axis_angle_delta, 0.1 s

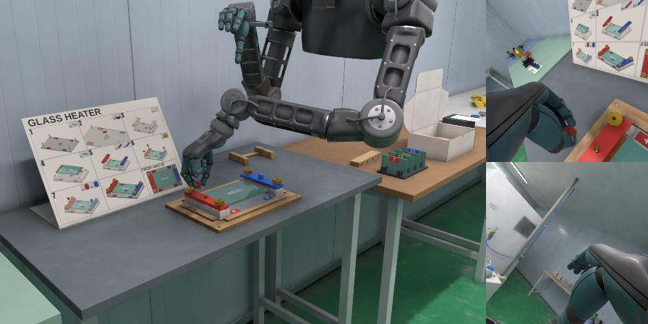R 419 41 449, 46 54 -70, 44 54 71, 96, tips 15 -12 123, 21 106 124, 4 106 125, -13 107 122. L 533 39 106, 0 0 -100, -99 11 0, 9, tips 15 -35 124, 24 -59 125, 6 -59 125, -10 -42 59. Base. Camera 1048 1102 546, -50 -81 -31, -85 52 0

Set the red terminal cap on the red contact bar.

right position: 0.0 0.0 0.0
left position: -2.6 -1.3 -1.3; rotation: 0.37 0.60 0.71 0.7; gripper: 0.0; thumb: 0.1 -0.8 -0.2; index: -0.1 0.4 -0.1; middle: 0.0 0.3 -0.1; ring: 0.0 0.0 -0.1
base: 0.0 0.0 0.0
